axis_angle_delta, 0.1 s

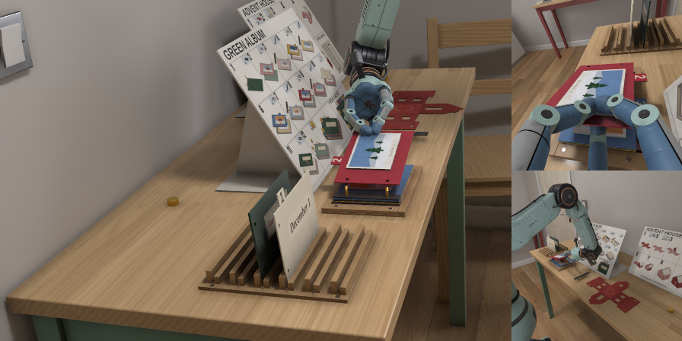R 388 240 84, -24 92 -30, 77 -1 -64, 0, tips 0 -6 146, 7 2 146, -9 7 147. Base. Camera 107 1459 503, 36 -86 -35, -93 -35 -11

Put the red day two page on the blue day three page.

position: 0.0 0.5 -0.2; rotation: 0.27 -0.48 -0.84 0.1; gripper: 2.0; thumb: 0.0 1.9 -1.2; index: -2.5 -1.3 -2.0; middle: 2.5 -1.7 -2.1
